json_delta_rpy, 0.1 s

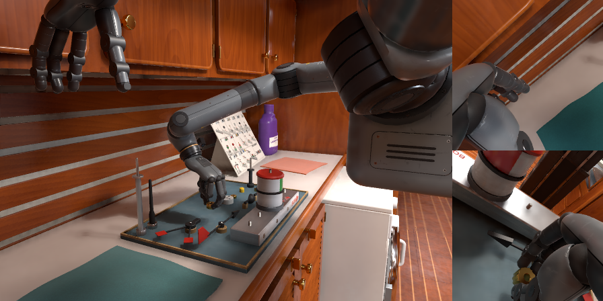R 523 -106 67, 1 0 -100, -99 14 -1, 19, tips 17 29 124, 25 64 125, 6 64 125, -13 41 59. L 429 334 397, 0 0 -100, -100 0 0, 96, tips 17 13 122, 29 -106 123, 6 -107 125, -18 -107 121. Base. Camera 48 630 390, 49 -85 -20, -87 -50 -1

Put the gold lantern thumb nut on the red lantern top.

{"right": {"position": {"x": -10.4, "y": -6.8, "z": 19.8}, "rotation": {"roll": -0.1, "pitch": 0.0, "yaw": 6.0}, "grip": 0.04, "thumb": {"thumb_x": 0.0, "thumb_y": 1.2, "thumb_z": -0.5}, "index": {"index_x": 0.0, "index_y": -1.2, "index_z": -0.6}, "ring": {"ring_x": -0.1, "ring_y": 1.0, "ring_z": -1.4}}}
